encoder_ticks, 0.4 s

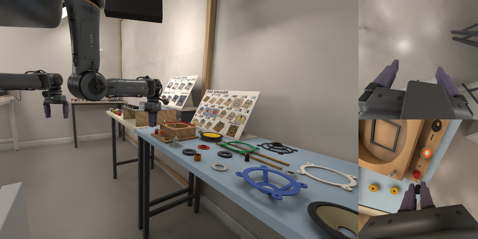R joints -4 -5 31 103 -19 -97 -80, 365 -397 863, 1 0 -100, -93 38 -1, 15. L joints 0 1 -11 99 4 -99 7, 429 179 874, 0 0 -100, 0 -100 0, 94. Torso joints 554. Camera -510 -544 1055, 98 0 -18, 1 -100 4
2007,1988,2402,3220,1831,940,1134,15,2051,2054,1923,3171,2094,923,2128,94,554

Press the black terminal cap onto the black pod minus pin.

2029,1921,2620,3304,1710,882,712,1,2051,2055,1923,3171,2094,923,2128,94,554
